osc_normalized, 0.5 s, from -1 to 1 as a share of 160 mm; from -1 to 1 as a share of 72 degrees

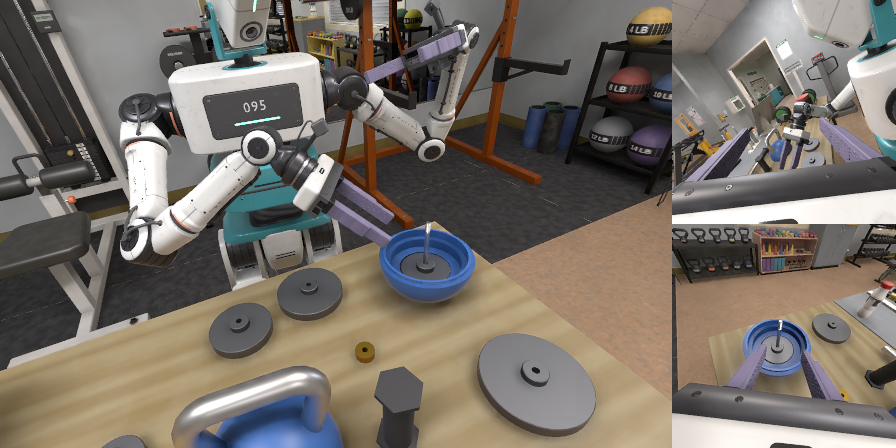R 447 175 143, 36 70 -61, 89 -46 0, 64. L 258 280 378, 50 -87 -7, -82 -44 -35, 128. Base. Camera 934 -21 506, -81 18 -55, 27 96 -9

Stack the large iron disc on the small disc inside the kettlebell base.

[-0.112, -0.655, -0.248, 0.003, 0.002, 0.059, 0.01, 0.000, 0.000, 0.000, 0.000, 0.000, 0.000, -1.00, 0.000, 0.000, 0.000]
